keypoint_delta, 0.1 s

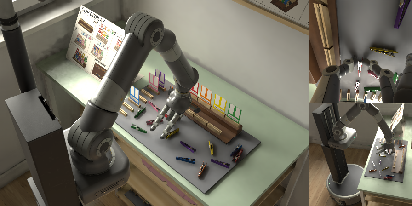R 95 1327 1270, -11 99 8, -67 -1 -74, 12, tips 0 -20 176, 30 125 157, 0 15 179, -30 125 157. Base. Camera 1361, 0 69 72, 100 0 0

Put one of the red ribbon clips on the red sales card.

R500500500490500489506500507t500516493i500493506m500477489r500495504 B500500500
